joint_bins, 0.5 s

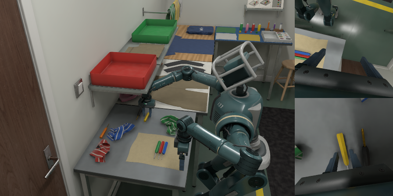R joints 97 26 -113 62 -75 76 -55, 590 -203 21, 0 0 -100, 100 -3 0, 34. L joints 24 108 -7 131 -65 93 -143, 280 360 181, 0 0 -100, 0 100 0, 110. Torso joints 296. Base. Camera 207 1336 1095, 21 -84 -51, -97 -22 -3

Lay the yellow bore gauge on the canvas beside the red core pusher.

126 128 128 127 127 126 128 70 128 128 128 128 128 128 128 255 128 128 128 128
